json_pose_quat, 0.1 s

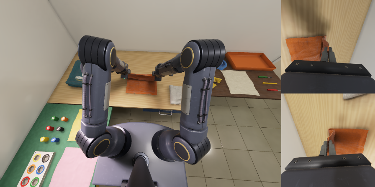R 584 -106 909, 53 -1 -85, -85 1 -53, 6. L 596 153 908, 53 -1 -85, 85 -1 53, 3. Base. Head 3 60. Camera 40 3 1545, 49 3 -87, 5 -100 0
{"right": {"position": [0.584, -0.106, 0.909], "rotation": [0.195, -0.675, 0.683, -0.197], "gripper": 0.006}, "left": {"position": [0.596, 0.153, 0.908], "rotation": [0.197, 0.685, 0.674, 0.196], "gripper": 0.003}, "base": [0.000, 0.000, 0.000], "head": [0.051, 1.052]}

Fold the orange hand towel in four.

{"right": {"position": [0.566, -0.105, 0.890], "rotation": [0.206, -0.672, 0.680, -0.206], "gripper": 0.007}, "left": {"position": [0.580, 0.155, 0.891], "rotation": [0.211, 0.681, 0.670, 0.208], "gripper": 0.000}, "head": [0.054, 1.052]}
